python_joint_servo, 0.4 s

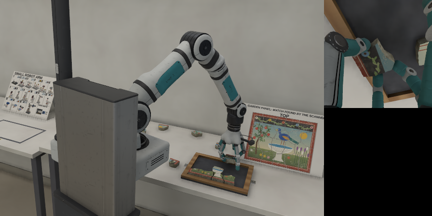R joints 18 45 97 0 38 -138, 592 -176 59, 0 0 -100, -49 87 0, 47, tips 0 -31 146, 89 -29 145, 18 25 146, -20 26 146, -100 -33 140. Torso joints 715. Base. Camera -648 -639 746, 77 55 -33, 59 -80 5
arm.servo_j([0.323, 0.783, 1.690, 0.005, 0.664, -2.408])
arm.gripper.move(0.047)
arm.move_thumb(0.000, -0.031, 0.146)
arm.move_index(0.089, -0.029, 0.145)
arm.move_middle(0.018, 0.025, 0.146)
arm.move_ring(-0.020, 0.026, 0.146)
arm.move_little(-0.100, -0.033, 0.140)
torso.move(0.715)
base.move(0.000, 0.000, 0.000)

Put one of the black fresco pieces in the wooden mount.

arm.servo_j([0.336, 0.788, 1.705, 0.036, 0.631, -2.497])
arm.gripper.move(0.032)
arm.move_thumb(0.000, -0.022, 0.143)
arm.move_middle(0.014, 0.021, 0.143)
arm.move_ring(-0.015, 0.018, 0.143)
arm.move_little(-0.099, -0.032, 0.140)
base.move(0.000, 0.000, 0.001)
